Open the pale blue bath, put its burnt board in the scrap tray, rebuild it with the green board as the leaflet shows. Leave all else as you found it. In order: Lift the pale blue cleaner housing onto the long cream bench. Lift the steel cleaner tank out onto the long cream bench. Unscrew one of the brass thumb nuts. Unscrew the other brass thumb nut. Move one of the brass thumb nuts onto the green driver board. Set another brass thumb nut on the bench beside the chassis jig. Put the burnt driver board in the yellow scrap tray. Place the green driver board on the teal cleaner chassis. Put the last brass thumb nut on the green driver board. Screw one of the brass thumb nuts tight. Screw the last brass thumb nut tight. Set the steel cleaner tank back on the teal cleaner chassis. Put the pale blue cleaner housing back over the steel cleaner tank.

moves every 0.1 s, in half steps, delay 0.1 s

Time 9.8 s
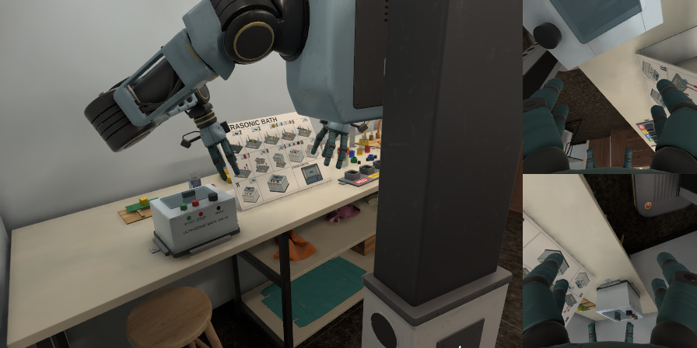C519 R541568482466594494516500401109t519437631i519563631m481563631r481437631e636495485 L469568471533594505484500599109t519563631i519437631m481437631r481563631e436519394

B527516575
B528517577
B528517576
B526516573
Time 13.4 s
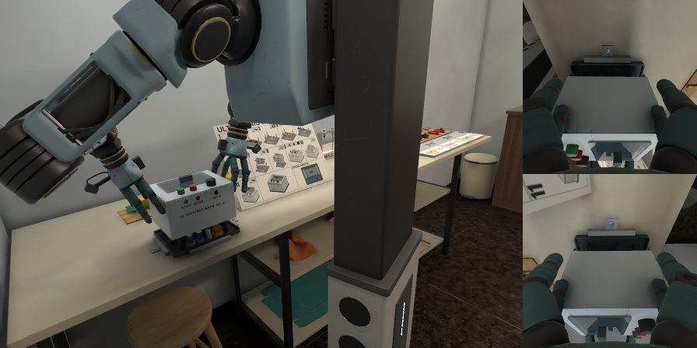C519 R470576474473594480558500419109t519437631i519563631m481563631r481437631e547500524 L421576439526594520441500581109t519563631i519437631m481437631r481562632e422523353

R496392493m500499500r500501500 L511394503
R496424493 L511426503r500502499
L511458503
hold
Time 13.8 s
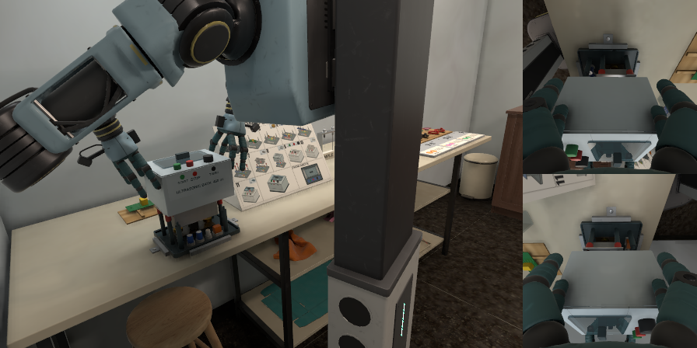C519 R470563474473594481559500419109t519437631i519563631m481563631r481437631e548495525 L421563439527594519441500581109t519563631i519437631m481437631r481563631e420519353

L510492504
Lm500499499
hold
R504496499 L521496510r500502500
R521496510r500501501 L539496521
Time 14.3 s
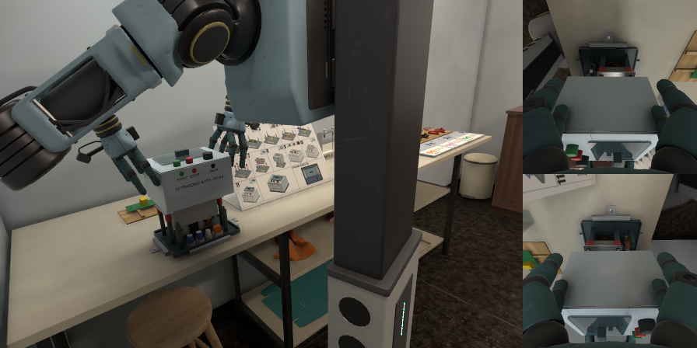C519 R470562474473594480559500419109t519437631i519563631m481563631r481437631e548494525 L421562439527594519441500581109t519563631i519437631m481437631r481563631e420519353

R547496527m500499501 L564496536
R575496541 L591498552
R595496553 L612496565
R609496559 L624496572
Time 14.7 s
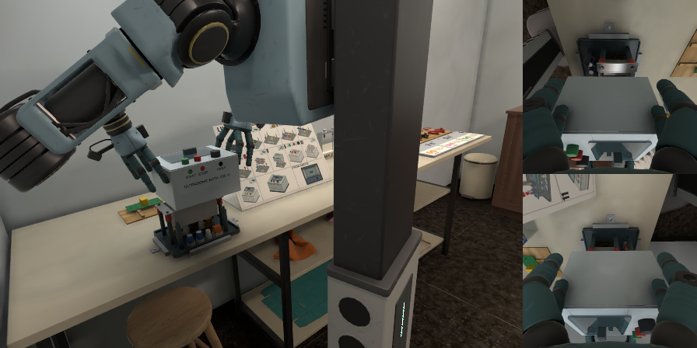C519 R476562478473594480559500419109t519437631i519563631m481563631r481437631e557493525 L427562443527594519441500581109t519563631i519437631m481438631r481563631e420521357

R616496564r500501500 L630494575
R616496564 L633496575
R616496564 L633496575
R616496564 L633496575
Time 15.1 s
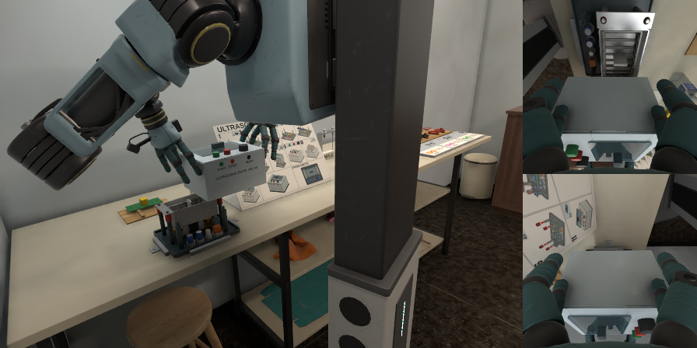C519 R495562489472594480559500419109t519437631i519563631m481563631r481437631e581489519 L446562454526595519441500581109t519563631i519437631m481437631r481563631e423525369

R616498564m500499500e612470415 L633496575m500498500
R617502562r500502501e597474408 L633498573
R612520551 L627518561
R602548532 L618546542
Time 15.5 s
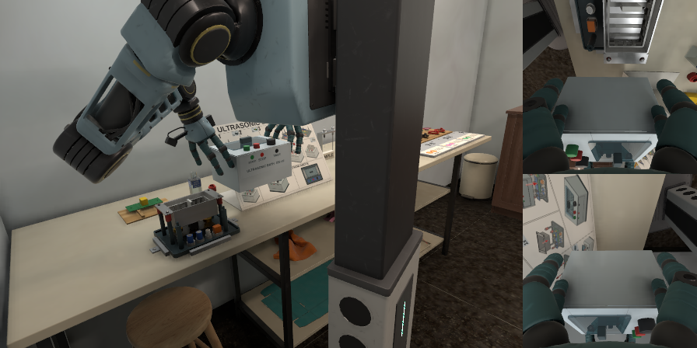C519 R517562502472594480559500419109t519437631i519563631m481563631r481437631e604483501 L468562467526595519441500581109t519563631i519437631m481437631r481563631e431529388

R583578506 L599576517
R561602480 L575602492r500502499
R540610464 L554610476
R526608458 L542608471
